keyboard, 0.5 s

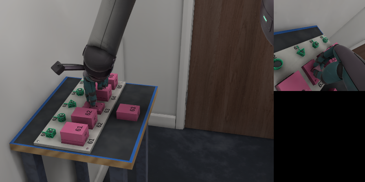R -143 537 811, -4 100 4, -23 -4 97, 6, tips 15 35 124, 24 56 126, 6 57 125, -10 43 56, -22 42 51. Base. Camera 572, -1 53 85, 100 1 0

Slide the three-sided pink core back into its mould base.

> d1 f1 s3 x6 thumb 0 -11 3 index 2 6 2 middle 0 4 2
